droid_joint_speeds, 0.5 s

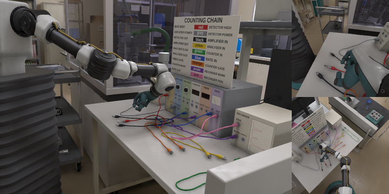R joints 5 63 67 110 -94 -56, 297 -493 873, -38 37 -85, 69 72 0, 15, tips 17 26 106, 18 68 108, 6 44 74, -10 40 66, -21 40 59. Torso joints 380. Base. Camera -703 -1078 1266, 85 45 -27, 47 -88 3

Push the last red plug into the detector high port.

[-0.58, 0.24, 0.51, 0.35, 0.53, 0.06, 0.84, 0.000, 0.000, 0.000, 0.000, 0.000, 0.000, 0.000, 0.000, 0.000, 0.000, 0.000, 0.000, 0.000, 0.000, 0.000, 0.000, 0.000, 0.000, 0.000]
